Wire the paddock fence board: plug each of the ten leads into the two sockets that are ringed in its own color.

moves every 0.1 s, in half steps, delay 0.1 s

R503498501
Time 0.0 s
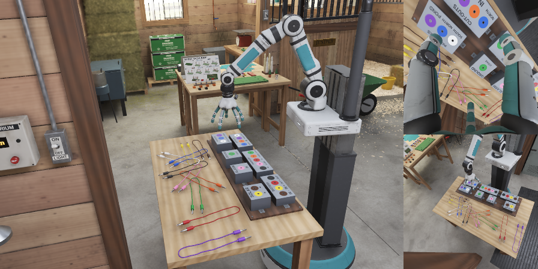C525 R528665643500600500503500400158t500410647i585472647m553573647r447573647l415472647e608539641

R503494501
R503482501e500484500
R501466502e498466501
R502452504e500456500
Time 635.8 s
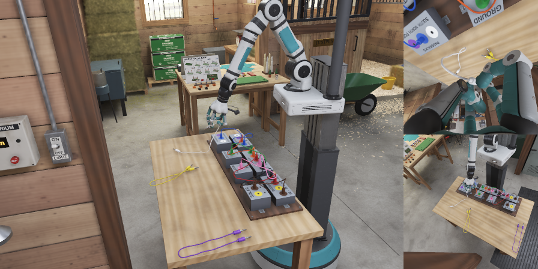C525 R508665638469595508410473467028t500528599i526492609m513514648r486514648l474492608e582521645

R516490532501534487500
R516492532498534486500
R515494530496534486500
R513494529495534485500
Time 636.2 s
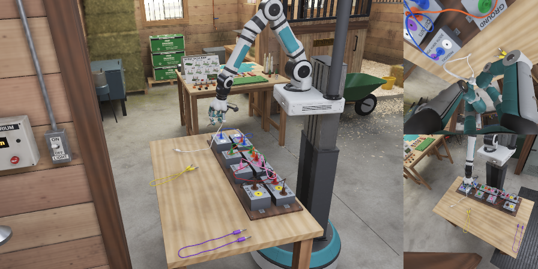C525 R511664644480597513402481489028t500528600i526492609m513514648r486514648l474492608e583520646

R513494529495534485500
R513496529494534485500
R514496527493532483500
R514496527491532484500
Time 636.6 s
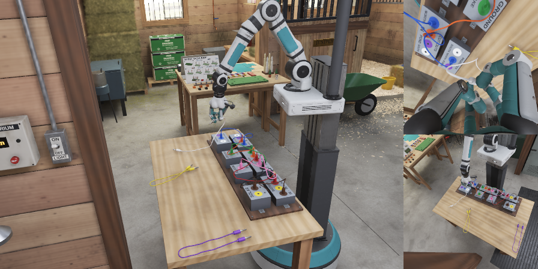C525 R514663651497599511402495518028t500528599i526492609m513514648r486514648l474492608e580522650

R514498527489532485500
R512498528489532485500
R512500528489532485500
R512500528487532486500
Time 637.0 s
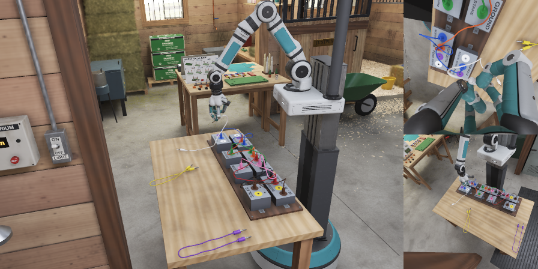C525 R517663655509600504408507538028t500528600i526492609m513514648r486514648l474492608e578523653

R513502525485530485500
R510502524485530485500
R511504526485530485500
R512506523483530486500
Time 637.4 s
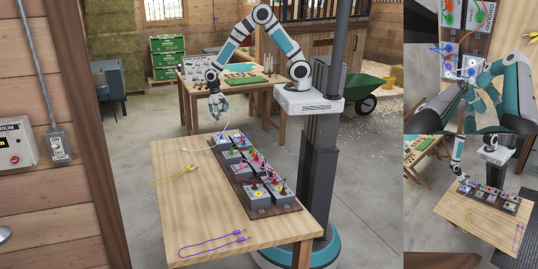C525 R519664660519598489421522557028t500528599i526492609m513514648r486514648l474492608e574525659

R511510521483530486500
R509512520482528484500
R506516515480526485500
R504522509478526485500
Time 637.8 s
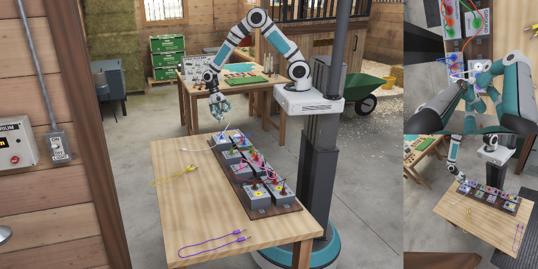C525 R521666663526592471439539569028t500528599i526492609m513514648r486514648l474492608e570530666

R502524506478526485500
R504524505478526485500
R503522503477526486500
R502522504475526487500
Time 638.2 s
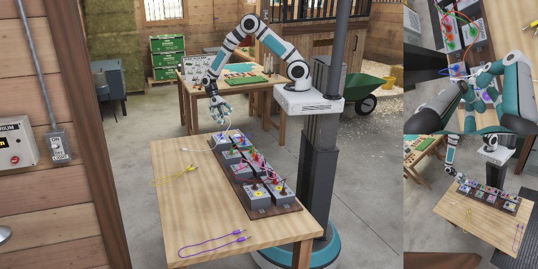C525 R521671664529583451458556571028t500528600i526492609m513514648r486514648l474492608e563537674

R502524504475524487500
R503524503475524487500
R503524503476524489500
R503526503476522489500
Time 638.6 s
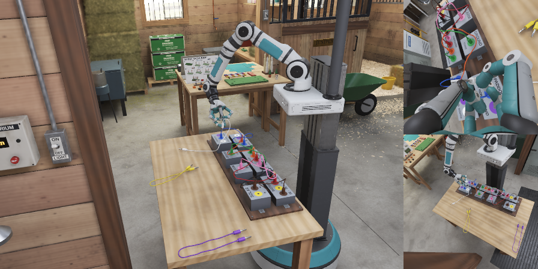C525 R521677664525567429480575563028t500528599i526492609m513514648r486514648l474492608e557550685

R503518501483516492500
hold
hold
hold
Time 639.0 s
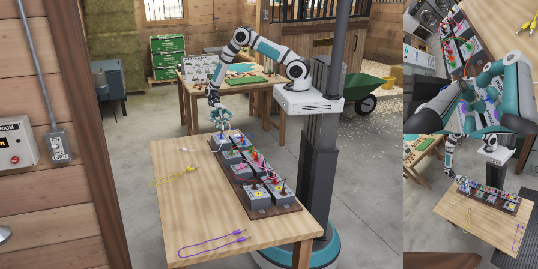C525 R521679664522560423487580559028t500528600i526492609m513514648r486514648l474492608e556555689

hold
hold
R504500498
hold
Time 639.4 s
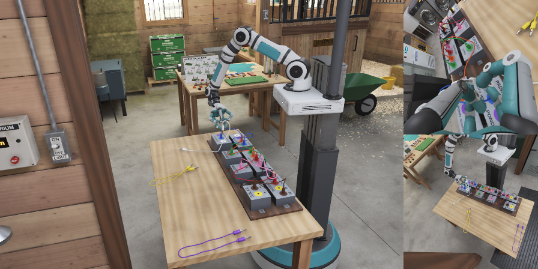C525 R521679664522560423487580559028t500528599i526492609m513514648r486514648l474492608e556555689

hold
R502498499
hold
R502508499
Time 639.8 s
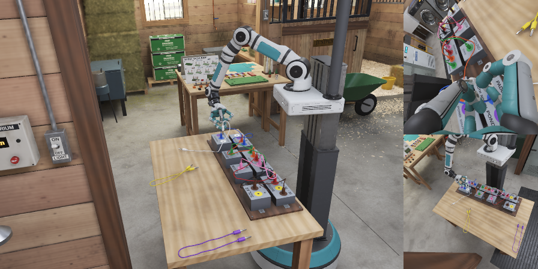C525 R521679664522560423487580559028t500528599i526492609m513514648r486514648l474492608e556555689

R502532499497500497500
R502546499496500495500
R501540502498500496500
R503524501
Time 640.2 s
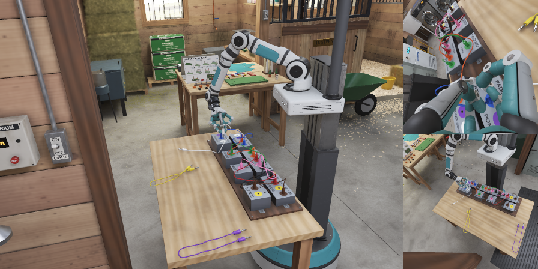C525 R521687663523558422489581557028t500528600i526492609m513514648r486514648l474492608e553561690

hold
hold
hold
hold
R499500498504500500500
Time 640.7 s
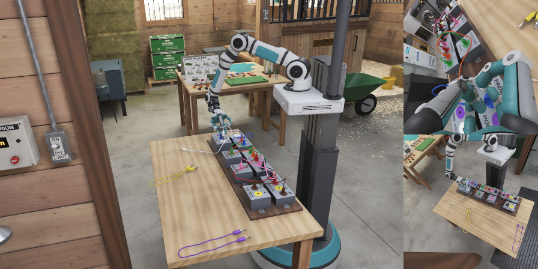C525 R522689664523559422489581558028t500528599i526492609m513514648r486514648l474492608e552563690

R499502498506500499500
R499504498504500500500
R500506500
R502508499
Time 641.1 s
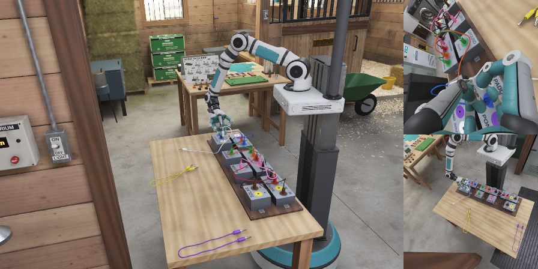C525 R521690663523561424489579560028t500528600i526492609m513514648r486514648l474492608e552563690

R502510499
R502512499
R503512501
hold
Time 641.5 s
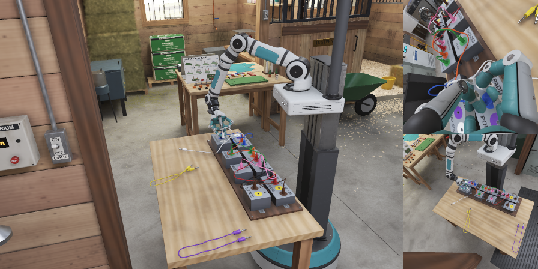C525 R521692663523561424489579560028t500528599i526492609m513514648r486514648l474492608e551565690

hold
hold
Rt500500501m503505500r497505500
hold
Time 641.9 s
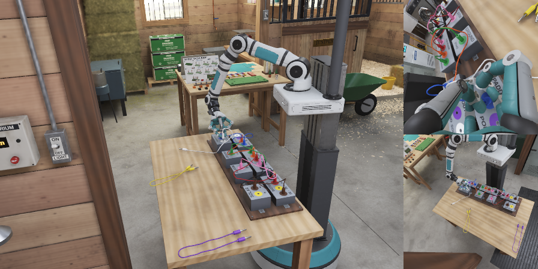C525 R521693664523561424489579560028t500528599i526492609m513514648r486514648l474492608e551565690

Rm503505500r497505500
Rm503505499r497505500
R502500499t500500499m503505499r498505499
Rm502505499r498506499
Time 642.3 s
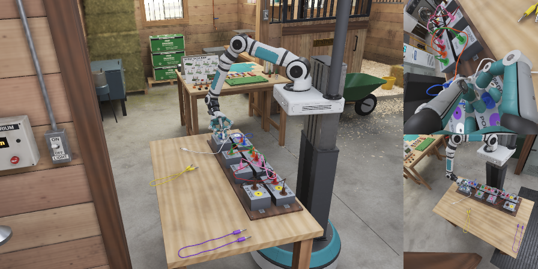C525 R521693664523561424489579560037t500528600i526492609m517519647r483519648l474492608e551565690

Rm503507500r499506499
Rt500500501m503506500r498506500
Rr498505500
Rm501503500
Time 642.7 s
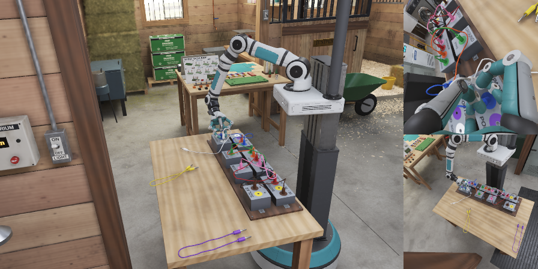C525 R521693663523561424489579560045t500528599i526492609m520526646r481525647l474492608e551565690

hold
hold
R502484499512498503500
R501472497523498508500
R503472497529498511500r500501500
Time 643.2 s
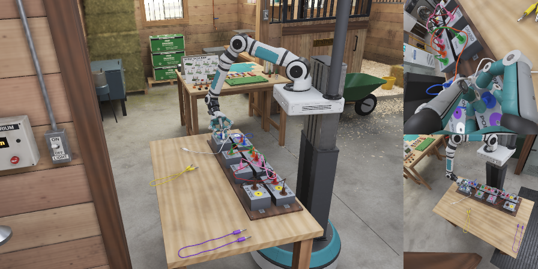C525 R521691664523566428487575565048t500528600i526492609m520528646r479527647l474492608e553558687

R503480497532498512500
R503482497533498512500
R501482497533498512500
R502484499533498512500
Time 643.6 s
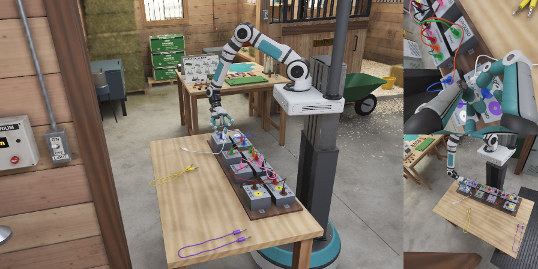C525 R521688663518581444481559579049t500528600i526492609m520528646r480528647l474492608e557548681

R504484498534498509500
R506484498534498509500
R503484497533496512500
R504486498533496512500
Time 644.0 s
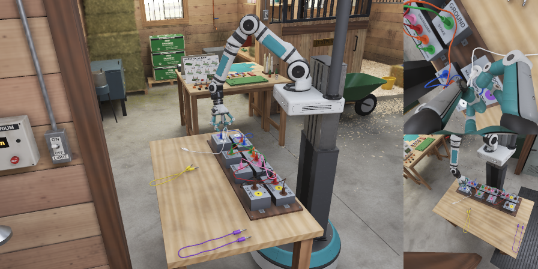C525 R521685664511594467476535591049t500528600i526492609m520528646r480528647l474492608e562537672

R504486498533498512500
R502484499533498512500
R502486499531498511500
R502492499518498507500
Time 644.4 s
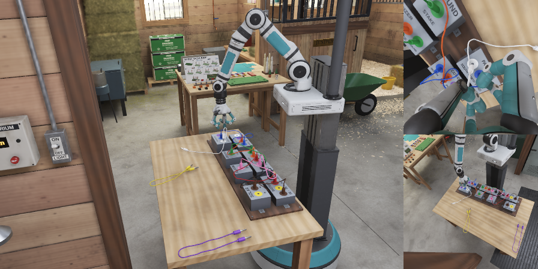C525 R521682664503600492472509596049t500528600i526492609m520528646r480528647l474492608e568530663

hold
hold
hold
R503498503
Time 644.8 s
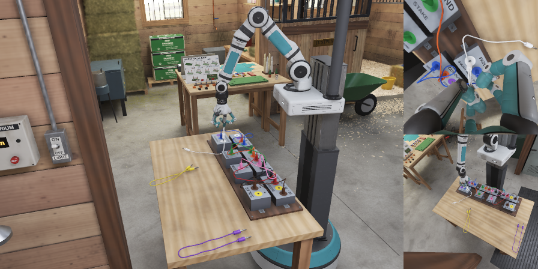C525 R521681664500600500471500596049t500528600i526492609m520528646r480528647l474492608e569529660

R503498503
R504498505
hold
hold
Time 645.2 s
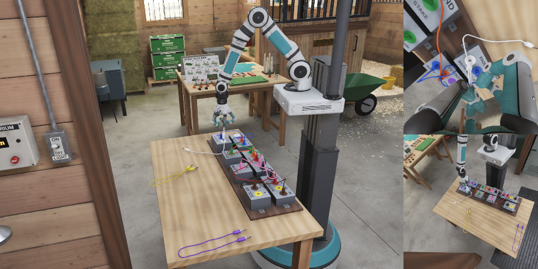C525 R521681664500600500471500596049t500528600i526492609m520528646r480528647l474492608e570529660

R501498502
hold
Rt500489525m498497500r502497500
Rt500478535
Rt500482525m498497500r502497500
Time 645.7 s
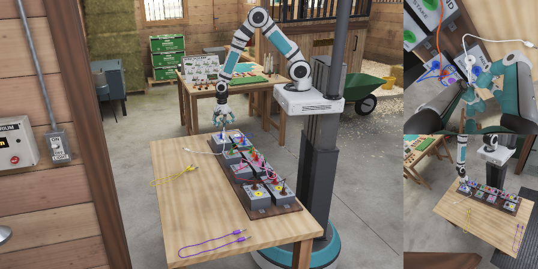C525 R521681665500600500471500596045t500524613i526492609m520527646r480527647l474492608e570529660

Rt500484511
Rt500484507
Rt500482509
Rt500480509
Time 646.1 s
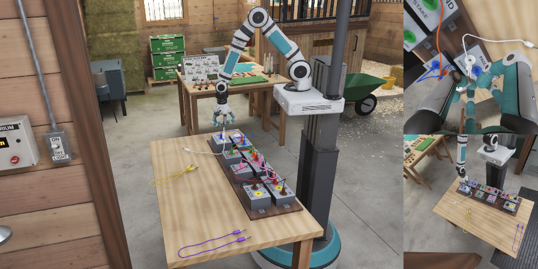C525 R521681665500600500471500596028t500504632i526492609m518525646r482525647l474492608e570529660

Rt500483505
Rt500484504
Rt500489502
hold
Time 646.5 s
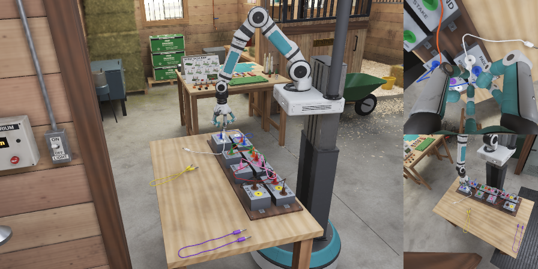C525 R521681665500600500471500596039t500479642i526492609m518525646r482525647l474492608e570529660

Rt500496502
Rt500493504
hold
Rt500496502
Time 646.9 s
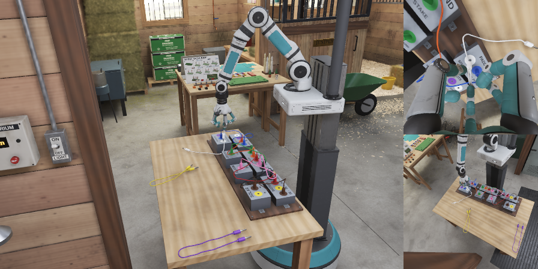C525 R521681665500600500471500596043t500473644i526492609m518525646r482525647l474492608e570529660

R502498499
hold
hold
hold
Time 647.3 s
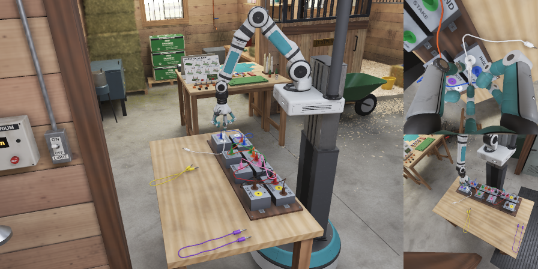C525 R521681664500600500471500596046t500469646i526492609m518525646r482525647l474492608e570529660

R501524502
R501546502
R501546502
R503530501
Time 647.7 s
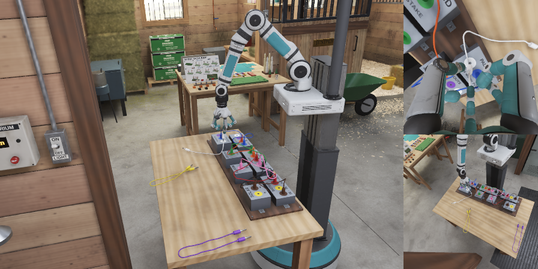C525 R521688664500600500471500596046t500469646i526492609m518525646r482525647l474492608e566532660

R504514500
hold
R503500501
hold
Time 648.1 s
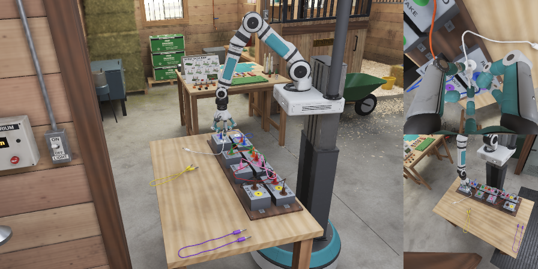C525 R521690664500600500471500596045t500469646i526492609m518525646r482524647l474492608e563535660

Rt500508500m495492501r505493501
Rt500512503m495493501
Rt500512502m495493501r505493501
Rt500514500m495493500r505493500
Rt500511498m495493500r505493500
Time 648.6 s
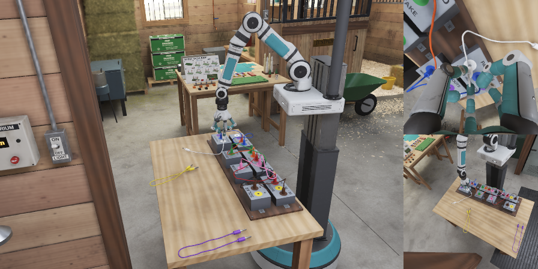C525 R521690664500600500471500596029t500479649i526492609m514519648r486519648l474492608e563535661

Rm494493499r506492499
Rt500507497m493491498r507491498
Rt500508497m493490496r508490496
Rt500509496r507491496
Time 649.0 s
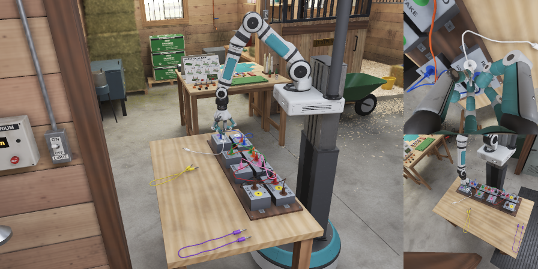C525 R521690664500600500471500596009t500489647i526492609m507510647r492512648l474492608e563535661

Rt500508496
Rt500508495m494492495
Rt500507494m491489492
Rt500506494m490488491
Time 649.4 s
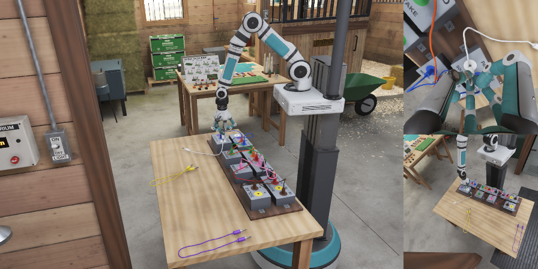C525 R521690664500600500471500596004t500491647i526492609m506507646r493509648l474492608e563535661

Rm489488490
Rm489487489
hold
R503500501
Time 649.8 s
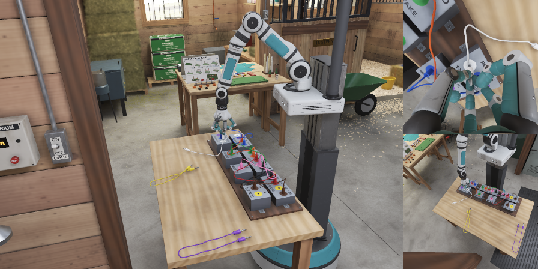C525 R521691664500600500471500596003t500488646i526492609m504505645r493507647l474492608e563535661

R503504501
R503508501
R503514501
R503520501t500503501m497497498
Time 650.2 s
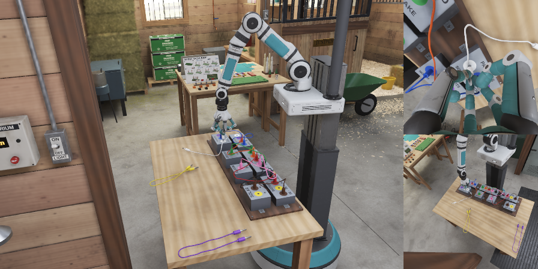C525 R521691664500600500471500596003t500488646i526492609m504505645r493506647l474492608e562535661

R503522501t500505502m496496497
R503522501t500510500m495494496
R502528499t500509499m494492494
R501528502t500508497m493490492
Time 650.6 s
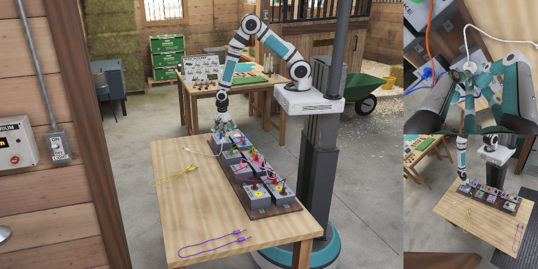C525 R521694664500600500471500596003t500490649i526492609m504507646r492507647l474492608e560538661

R502528504t500506495m493486490r506496496
R500530504502502499500t500500495m492483488r510493493
R500514504t500494497m494483488
R501502502t500495495m495483489r513492491
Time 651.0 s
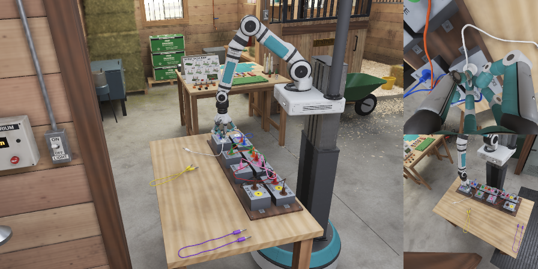C525 R521696664500600500472500596002t500490647i526492609m503507645r493506646l474492608e559539661

R502496499t500500495r516493490
R503490497t500506501m498500500r503500500
R503490497t500511501
Rm495505501r499499500
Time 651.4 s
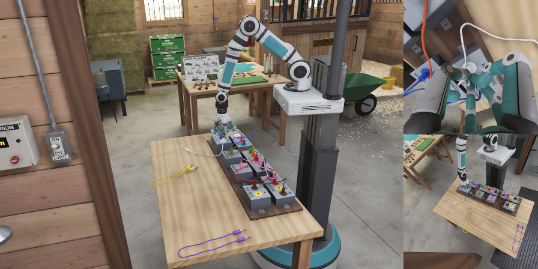C525 R521696665500600500472500596001t500485644i526492609m507499643r498504644l474492608e560538661

Rm496502500
hold
Rr501493496
Rr502489493
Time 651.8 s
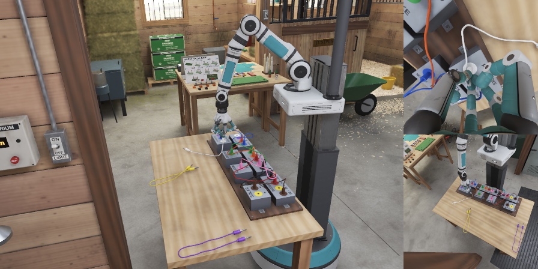C525 R521695664500600500472500596001t500490647i526492609m506504645r497508646l474492608e560538660

Rt500490500m503508501r494506501
Rt500488499m503509501
Rt500488499r495507501
Rt500488498m505508500r495508500
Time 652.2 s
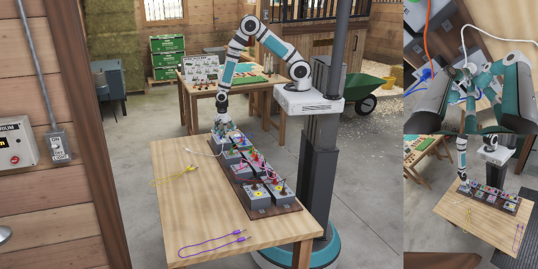C525 R521695664500600500472500596017t500480647i526492609m508511646r492512647l474492608e560538661

Rt500488500m505507500r495507500
Rt500492500m505507500r495507500
Rt500496501m506509501r493508501
Rm506508501r494507500
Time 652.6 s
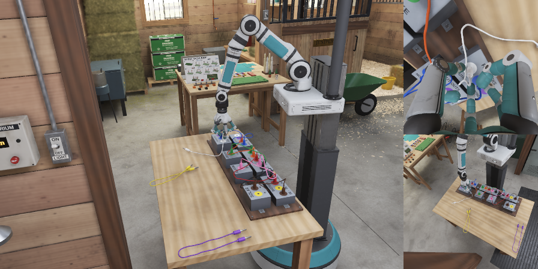C525 R521695664500600500472500596034t500469646i526492609m513518646r487519646l474492608e560538661

hold
hold
hold
hold
R503456501
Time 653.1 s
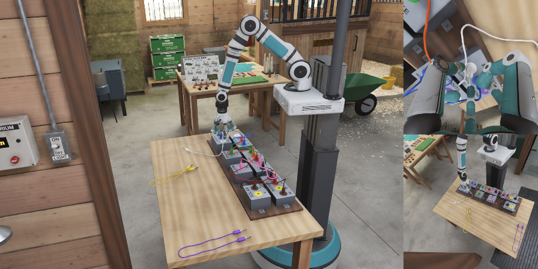C525 R521695664500600500472500596045t500469647i526492609m518525647r482524646l474492608e560538661

R503414501501498502500
R503398501506492504500
R496402502512488508500
R473412503515486509500
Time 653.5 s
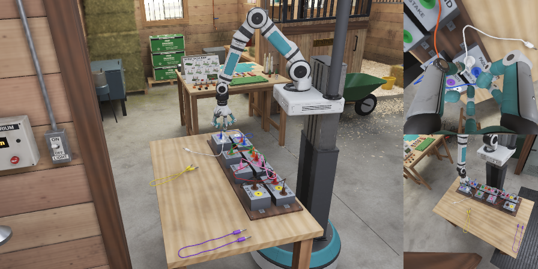C525 R521680664498600502469497595046t500469647i526492609m518525647r482525646l474492608e570528659

R450428504517486508500
R426454506517486508500
R412478508517484510500
R406504510517484510500
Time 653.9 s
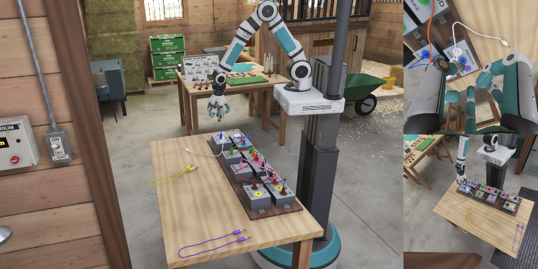C525 R508664665490598515459482589046t500469647i526492609m518525647r482525646l474492608e576524655

R408522509516486511500
R415538511516486511500
R422550510516484513500
R429562507516484513500
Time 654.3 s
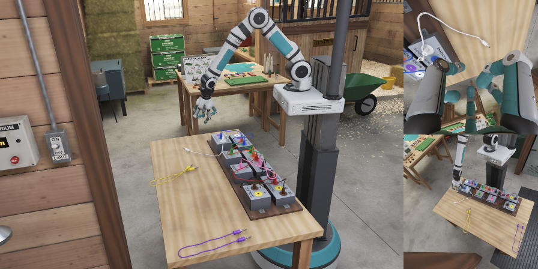C525 R490669668482595524452470582046t500469647i526492609m518525647r482525646l474492608e567531654

R437570506516484511500
R448580505516484511500
R457586506516484513500
R468592503516484513500
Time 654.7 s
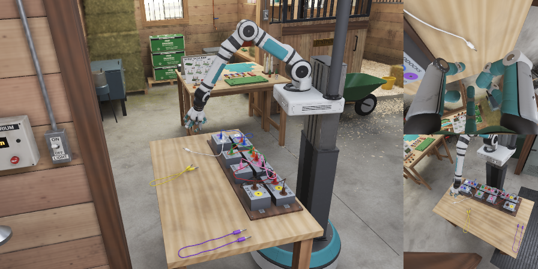C525 R475684669472590533445457571046t500469647i526492609m518525647r482525646l474492608e554545651

R479592502516486511500
R490582502513488510500
R498566501510488509500
R503538501
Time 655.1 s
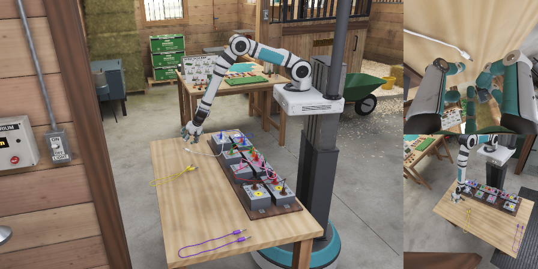C525 R468703669461583539442445560046t500469647i526492609m518525647r482525646l474492608e544562649

R503512501
hold
hold
Rt500512502m503503500r498503500
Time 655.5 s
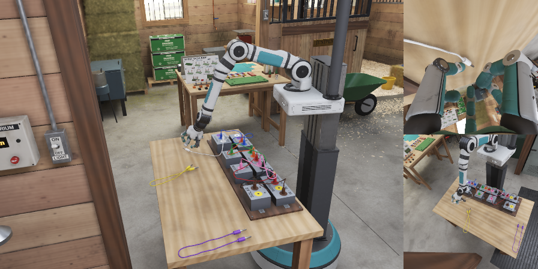C525 R468708669458582540441442557046t500469647i526492609m518525647r482525646l474492608e542567648

Rt500520496
Rt500528487m502503500
Rt500532477
Rt500527478
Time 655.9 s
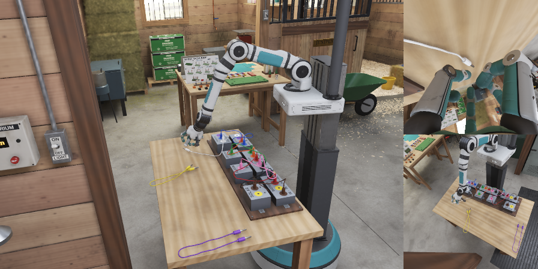C525 R468708669458582540441442557035t500493640i526492609m520528647r480528646l474492608e542567648

Rt500521481
Rt500517481
Rt500515478
Rt500510483
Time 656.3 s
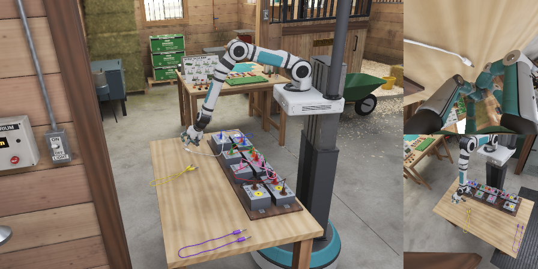C525 R468708669458582540441442557044t500521614i526492609m520528647r480528646l474492608e542567648

hold
hold
R503532503501502502500
R503564503
